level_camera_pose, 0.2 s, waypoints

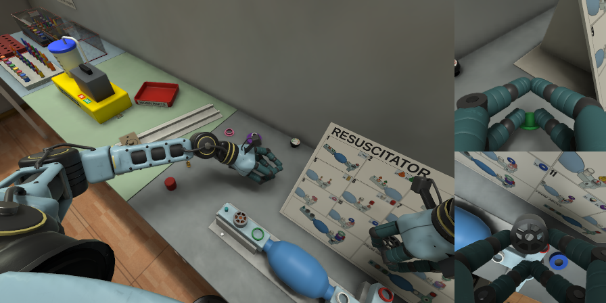R 298 419 106, -1 100 0, 99 1 -16, 28, tips 18 -23 130, 19 22 130, -19 5 130, -19 -5 131. L 134 519 362, 88 47 -1, -1 1 -100, 0, tips 19 7 130, 19 -7 130, -19 -12 131, -19 11 132. Base. Camera 585, 0 77 64, 100 0 0
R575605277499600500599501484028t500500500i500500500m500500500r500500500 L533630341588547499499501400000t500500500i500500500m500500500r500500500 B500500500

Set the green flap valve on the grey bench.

R575605277499600500599501484013t500514496i501476490m500479487r500522487 L534634341594533501501500400000t500498499i500503499m500506498r500494498
